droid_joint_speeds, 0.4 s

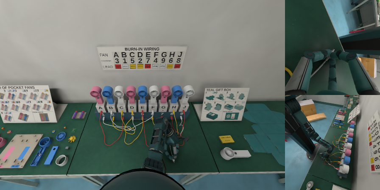R joints 16 19 71 -41 -95 -160, 335 -193 26, -73 -10 -68, -45 81 37, 1, tips 0 -13 150, 1 1 144, -11 6 151. Torso joints 720. Base. Head 0 46. Camera 111 0 817, 70 0 -72, 0 -100 0

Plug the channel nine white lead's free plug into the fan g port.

[0.00, -0.01, 0.23, -0.02, -0.16, -0.14, 0.99, 0.000, -0.012, 0.012, 0.016, 0.009, 0.015, -0.015, 0.007, 0.018, 0.000, 0.000, 0.000, 0.000, 0.00, 0.00]
